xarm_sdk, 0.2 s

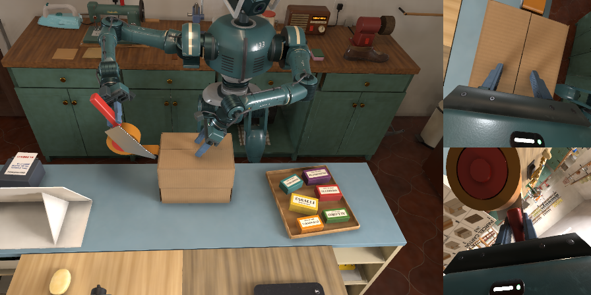R 492 -461 328, 92 17 -34, 3 86 51, 22. L 491 -187 211, 1 -51 -86, -100 -2 -1, 58. Base. Camera 1365 -211 1056, -71 9 -69, 6 100 6
right.set_servo_cartesian([492.0, -460.8, 328.0, 123.4, 52.0, 128.0])
right.set_gripper_position(173)
left.set_servo_cartesian([491.0, -186.6, 210.8, -179.6, -30.7, -89.3])
left.set_gripper_position(446)
base.move(0.0, 0.0, 0.0)

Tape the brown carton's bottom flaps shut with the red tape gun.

right.set_servo_cartesian([493.6, -454.9, 343.5, 121.5, 50.6, 127.0])
right.set_gripper_position(5)
left.set_servo_cartesian([491.0, -186.7, 206.3, -179.7, -30.4, -89.3])
left.set_gripper_position(444)
base.move(0.0, 0.2, 0.0)
